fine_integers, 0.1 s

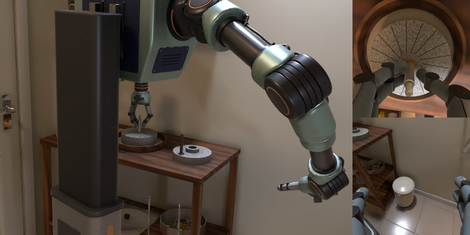R 356 -411 988, 72 51 -47, 61 -79 7, 126, tips 0 -75 146, 12 74 147, -12 74 147. L 511 460 958, 0 0 -100, 38 -92 0, 14, tips 0 16 145, 12 -15 146, -12 -14 147. Base. Camera -772 -912 1490, 72 65 -26, 68 -73 5
35613,-41111,98765,-23276,-8586,-14362,12610,0,-7489,14558,1152,7364,14674,-1152,7364,14674,51056,46029,95810,-30805,-6134,19,1387,0,1634,14512,1152,-1476,14649,-1152,-1449,14686,0,0,0

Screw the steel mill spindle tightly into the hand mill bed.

35591,-41108,98767,-23271,-8583,-14365,12610,0,-7487,14560,1151,7360,14675,-1152,7360,14675,51086,46110,95829,-28427,-13352,33,1358,0,1666,14508,1152,-1532,14620,-1151,-1499,14665,1,1,-1
